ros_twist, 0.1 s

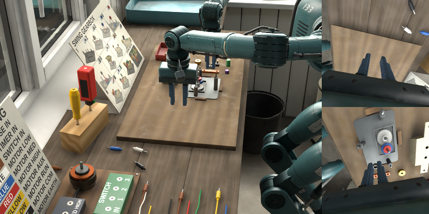R 428 -36 92, -1 0 -100, 100 -1 -1, 11. L 493 304 142, -1 0 -100, 100 -1 -1, 27. Base. Camera 288 1635 973, 16 -83 -54, -98 -18 -2

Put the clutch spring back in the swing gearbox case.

right_twist: {linear: {x: 0.096, y: 0.062, z: 0.006}, angular: {x: 0.00, y: 0.00, z: 0.00}}
right_gripper: {position: 0.000}
left_twist: {linear: {x: 0.000, y: 0.000, z: 0.000}, angular: {x: 0.00, y: 0.00, z: 0.00}}
left_gripper: {position: 0.027}
cmd_vel: {linear: {x: 0.000, y: 0.000}, angular: {z: 0.00}}
